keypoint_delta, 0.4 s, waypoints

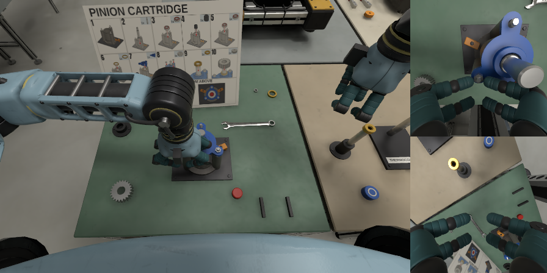R 285 328 260, -1 100 1, -49 0 -87, 22, tips 19 -19 109, 19 19 109, -19 19 109, -19 -19 109. L -50 442 188, 0 100 0, 100 0 0, 13, tips 19 14 109, 19 -15 109, -19 -14 109, -19 14 109. Base. Camera 544, 0 87 49, 100 0 0

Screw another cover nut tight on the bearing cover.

R500500500497500496502500504t500500500i500500500m500500500r500500500 L500500500494500500506500499t500495500i500505500m500505500r500496500
